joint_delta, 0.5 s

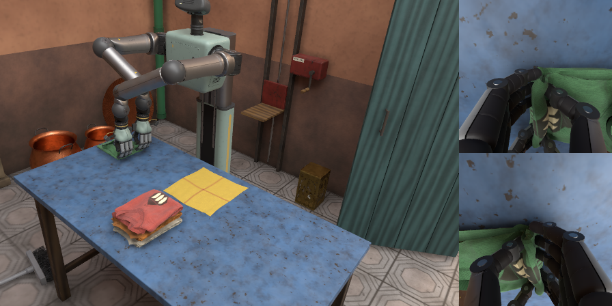R joints 96 9 -119 112 -64 -11 102, 422 -24 823, 13 -1 -99, 3 100 -1, 8, tips 0 -22 144, 23 1 145, 0 4 147, -23 1 147. L joints 95 2 -120 82 -59 8 -100, 532 -24 822, 3 -3 -100, -2 -100 3, 6, tips 0 19 143, 23 -1 145, 0 -5 147, -23 -2 146. Torso joints 730. Base. Camera 1437 1307 1716, -70 -53 -48, -63 77 6

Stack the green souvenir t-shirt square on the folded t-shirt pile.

R507498508502489514509492t500511496i500497499m500492496r500494497 L507510507513501500502494t500491497i500503499m500508497r500505498 B500500500
